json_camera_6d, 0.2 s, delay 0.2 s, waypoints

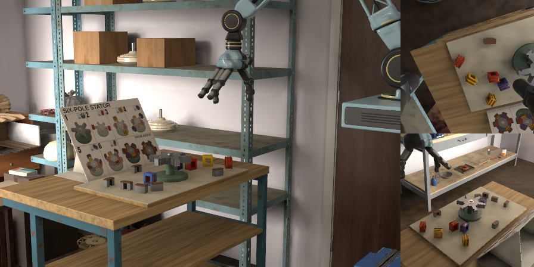R 122 -138 2128, -1 99 17, -84 8 -54, 131, tips 0 -79 176, 30 122 160, 0 75 178, -30 122 160. Camera 1385, 0 -98 -17
{"arm": {"position": [0.122, -0.138, 2.128], "rotation": [0.545, 0.143, -0.826, -0.838, 0.083, -0.539], "gripper": 0.131, "thumb": [0.000, -0.079, 0.176], "index": [0.030, 0.122, 0.160], "middle": [0.000, 0.075, 0.178], "ring": [-0.030, 0.122, 0.160]}}

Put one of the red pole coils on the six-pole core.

{"arm": {"position": [0.095, -0.139, 2.134], "rotation": [0.107, 0.166, -0.980, -0.994, -0.009, -0.110], "gripper": 0.105, "thumb": [0.000, -0.068, 0.176], "index": [0.030, 0.125, 0.156], "middle": [0.000, 0.058, 0.178], "ring": [-0.030, 0.125, 0.156]}}
